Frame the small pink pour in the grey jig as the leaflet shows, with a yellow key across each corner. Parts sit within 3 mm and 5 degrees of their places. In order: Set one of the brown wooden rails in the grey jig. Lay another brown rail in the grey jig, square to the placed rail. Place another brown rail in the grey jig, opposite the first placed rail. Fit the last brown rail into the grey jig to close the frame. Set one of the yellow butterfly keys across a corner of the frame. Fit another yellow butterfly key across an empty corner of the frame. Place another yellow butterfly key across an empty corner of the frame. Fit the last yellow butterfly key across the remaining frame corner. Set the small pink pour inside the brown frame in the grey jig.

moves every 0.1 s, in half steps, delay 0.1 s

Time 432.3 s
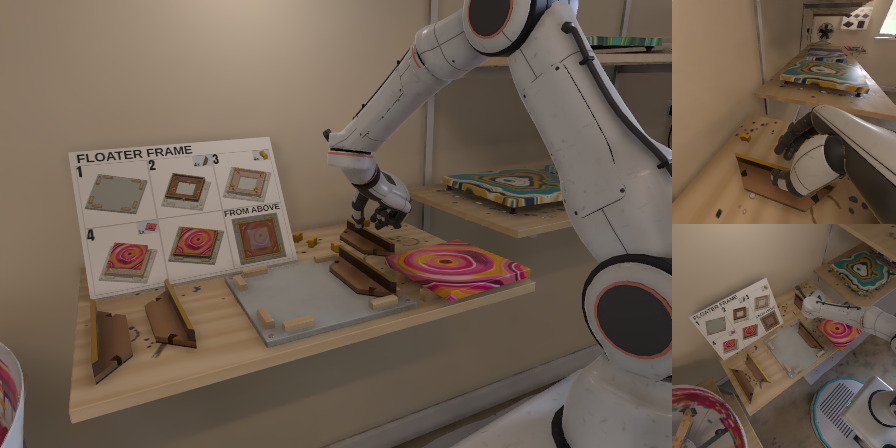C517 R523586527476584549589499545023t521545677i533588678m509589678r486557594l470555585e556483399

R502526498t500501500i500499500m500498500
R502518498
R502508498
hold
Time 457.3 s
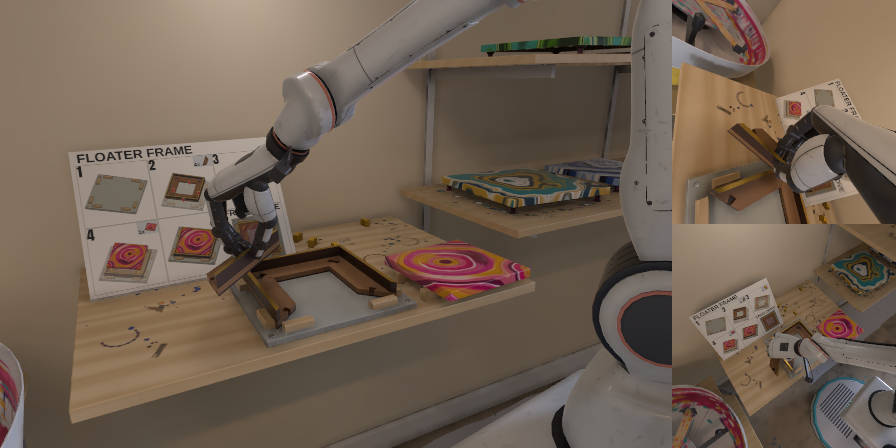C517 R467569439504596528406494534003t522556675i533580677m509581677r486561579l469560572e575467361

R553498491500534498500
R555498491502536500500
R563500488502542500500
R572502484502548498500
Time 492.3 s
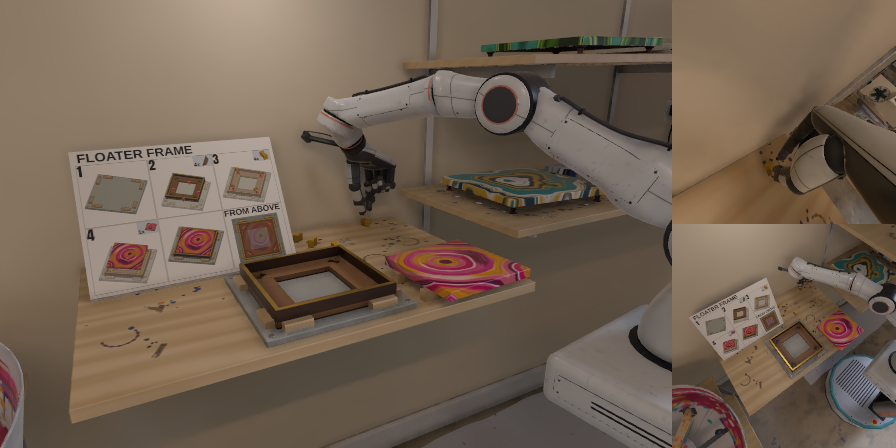C517 R523585563504600504558494581002t522549677i522583678m509562605r483557594l469555585e578512456

R502500500
hold
R504500499
hold
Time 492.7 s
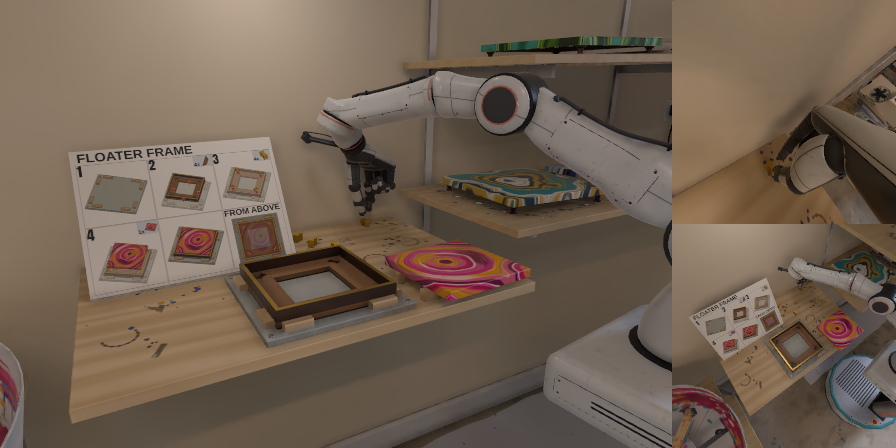C517 R523585563504600504558494581002t522549677i522583678m509562605r483557594l469555585e578513457

hold
R502500500
hold
hold
R502498498
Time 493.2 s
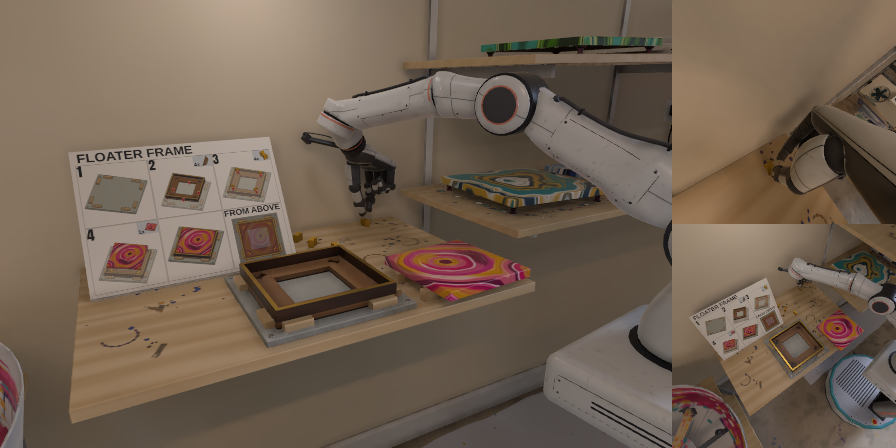C517 R523586563504600504558494581002t522549677i522583678m509562605r483557594l469555585e578513457

R502500498
hold
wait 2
R504500499
hold
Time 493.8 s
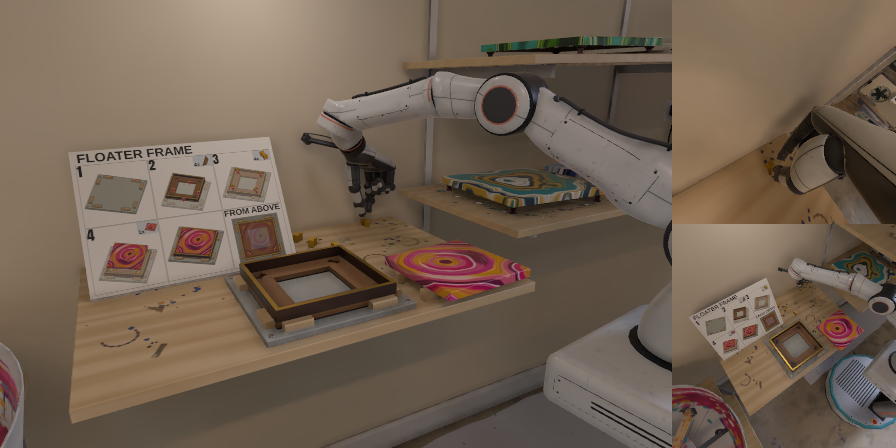C517 R523586562504600504558494581002t522549677i522583678m509562605r483557594l469555585e578513456

R502500500
hold
R502500498
hold
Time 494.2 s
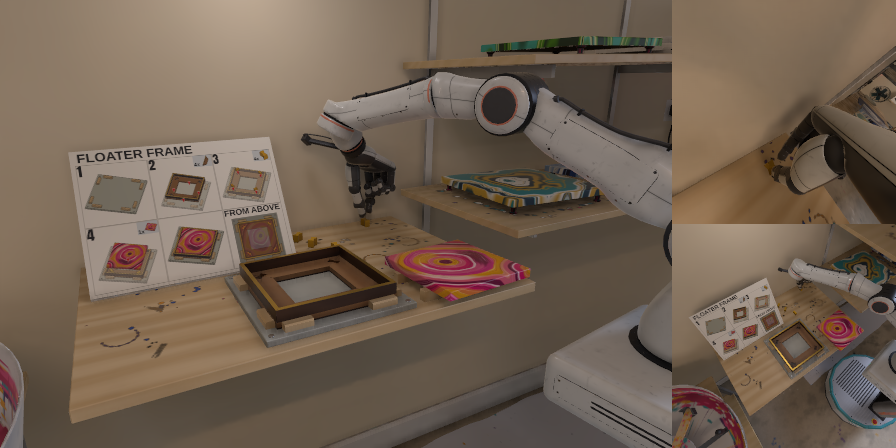C517 R523587563504600504558494581002t522549677i522583678m509562605r483557594l469555585e578513457

hold
R504500499
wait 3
Rt500495500i499505500
hold
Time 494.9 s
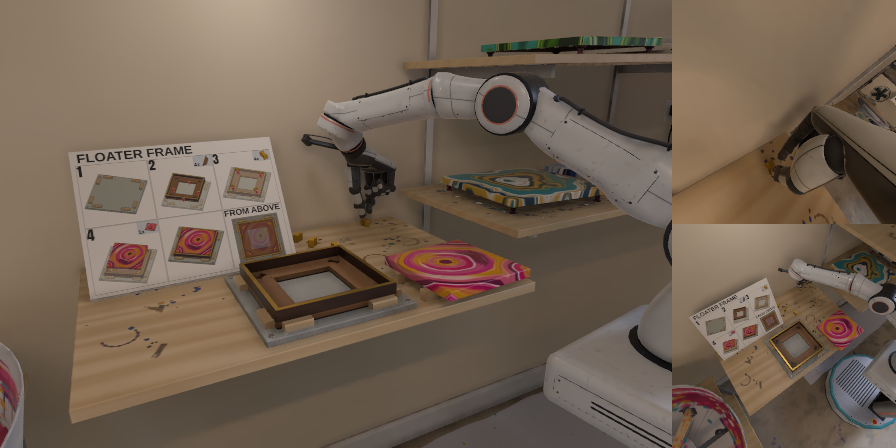C517 R523587563504600504558494581002t522549677i522583678m509562605r483557594l469555585e578513457

hold
hold
R502502500498502500500
R502514502498504500500
